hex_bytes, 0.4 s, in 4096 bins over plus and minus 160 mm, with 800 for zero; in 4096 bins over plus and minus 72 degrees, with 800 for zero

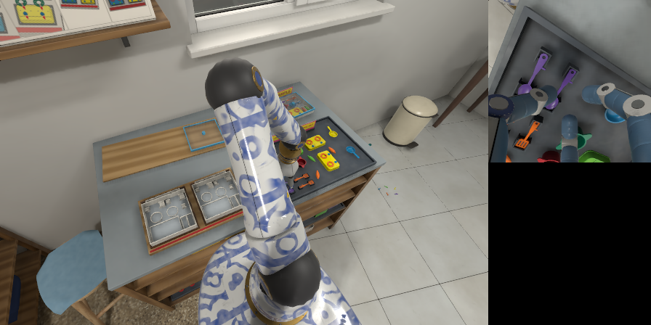R 137 733 478, -2 100 6, -47 -7 88, 30, tips 0 -23 147, 20 12 146, -20 12 147. Base. Camera 781, 0 79 61, 100 0 0

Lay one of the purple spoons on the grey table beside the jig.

8117EB7EE8556EF4D4E388008227F77C77DC7E78397DA7E7800800800
